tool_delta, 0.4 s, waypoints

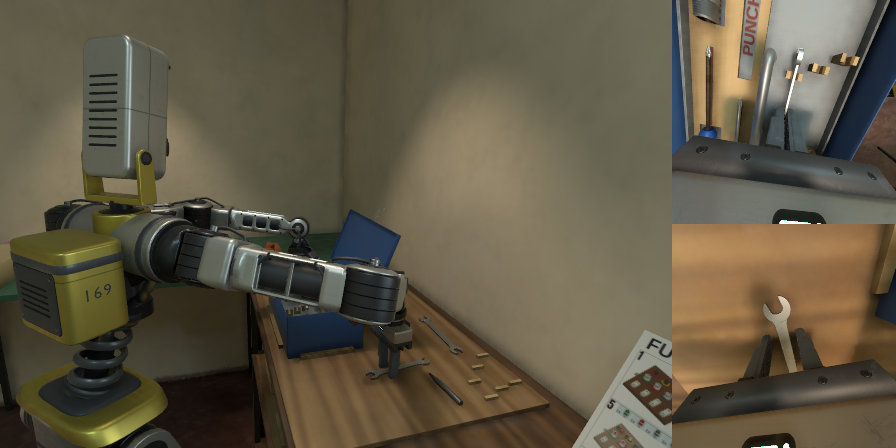R 132 525 811, 0 100 0, -41 0 91, 33. L -94 463 1063, 4 99 -13, -95 0 -30, 3. Base. Camera 549, 0 22 98, 100 -2 0

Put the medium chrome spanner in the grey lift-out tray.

R500500500500500500467 L500500501500500500510 B500500500
